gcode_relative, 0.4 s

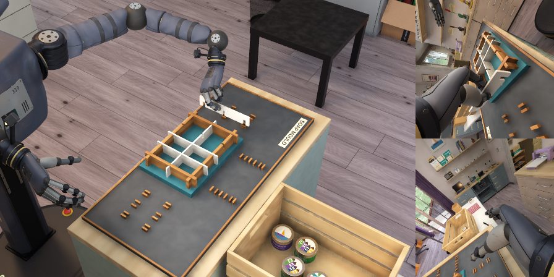R 516 -139 325, 63 66 -41, 71 -71 -6, 96, tips 15 -12 123, 21 106 124, 4 106 125, -13 107 122, -28 104 102. L 546 478 112, 50 -9 -86, 9 99 -5, 0, tips 15 -39 124, 23 -54 126, 7 -54 125, -10 -43 56, -22 -42 51. Camera 1234 -667 1273, -38 60 -70, 85 53 -1

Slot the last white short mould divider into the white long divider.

T1 G91 G1 X0.0 Y-0.1 Z0.0
T2 G91 G1 X-17.2 Y-85.7 Z6.3 A-0.2 B0.3 C-0.4 S0.0
